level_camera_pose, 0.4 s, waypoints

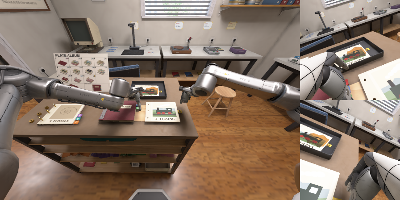R 206 447 474, -16 99 2, 20 2 98, 0, tips 22 48 87, 19 51 134, 7 47 80, -11 44 72. L -57 446 478, 32 95 2, 3 1 -100, 74, tips 9 11 133, 17 -112 134, 6 -47 80, -11 -43 71. Base. Head 0 42. Camera 517, 0 67 74, 100 0 0
R552612368484599502520502598000t500500500i500500500m500500500r500500500 L486611370532595502503501400074t500500500i500500500m500500500r500500500 B500500500 E500500

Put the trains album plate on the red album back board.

R556615359482598500519503598000t500500501i500501500m499500499 L490615360534594501503500400074i500499500 E501500
